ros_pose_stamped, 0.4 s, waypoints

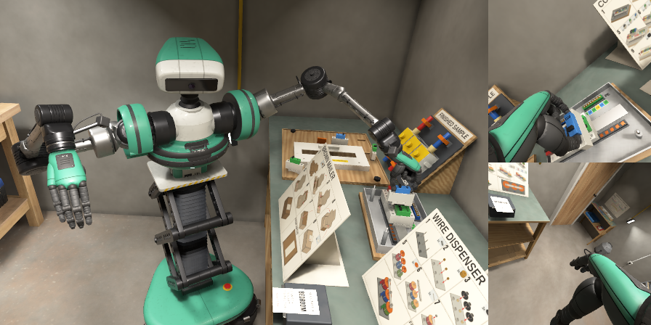R 431 -407 310, 0 0 -100, 100 0 0, 96, tips 15 -12 123, 21 106 124, 4 106 125, -13 107 122, -28 104 102. L 580 539 185, 2 0 -100, -58 -81 -1, 25, tips 15 -19 124, 14 -73 125, 7 -45 63, -10 -43 56, -22 -42 51. Base. Camera 1209 -396 826, -77 41 -49, 46 89 3
right_pose: {position: {x: 0.4307, y: -0.4066, z: 0.3098}, orientation: {x: -0.707, y: -0.707, z: 0.000, w: 0.000}}
right_gripper: {position: 0.0960}
right_thumb: {thumb_x: 0.0150, thumb_y: -0.0120, thumb_z: 0.1231}
right_index: {index_x: 0.0211, index_y: 0.1056, index_z: 0.1242}
right_middle: {middle_x: 0.0040, middle_y: 0.1063, middle_z: 0.1253}
right_ring: {ring_x: -0.0125, ring_y: 0.1067, ring_z: 0.1216}
right_little: {little_x: -0.0281, little_y: 0.1044, little_z: 0.1022}
left_pose: {position: {x: 0.5796, y: 0.5389, z: 0.1852}, orientation: {x: -0.952, y: 0.305, z: -0.009, w: 0.001}}
left_gripper: {position: 0.0249}
left_thumb: {thumb_x: 0.0149, thumb_y: -0.0191, thumb_z: 0.1243}
left_index: {index_x: 0.0143, index_y: -0.0734, index_z: 0.1253}
left_middle: {middle_x: 0.0067, middle_y: -0.0446, middle_z: 0.0631}
left_ring: {ring_x: -0.0097, ring_y: -0.0428, ring_z: 0.0557}
left_little: {little_x: -0.0220, little_y: -0.0418, little_z: 0.0506}
base: {forward: 0.0000, left: 0.0000, turn_left: 0.000}

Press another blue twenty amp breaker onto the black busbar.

right_pose: {position: {x: 0.4305, y: -0.4068, z: 0.3098}, orientation: {x: -0.707, y: -0.707, z: 0.000, w: 0.000}}
left_pose: {position: {x: 0.6032, y: 0.5456, z: 0.1710}, orientation: {x: -0.948, y: 0.317, z: -0.012, w: -0.002}}
left_gripper: {position: 0.0095}
left_thumb: {thumb_x: 0.0151, thumb_y: -0.0350, thumb_z: 0.1216}
left_index: {index_x: 0.0173, index_y: -0.0573, index_z: 0.1223}
left_ring: {ring_x: -0.0099, ring_y: -0.0424, ring_z: 0.0564}
left_little: {little_x: -0.0217, little_y: -0.0418, little_z: 0.0505}
base: {forward: 0.0000, left: -0.0001, turn_left: 0.000}
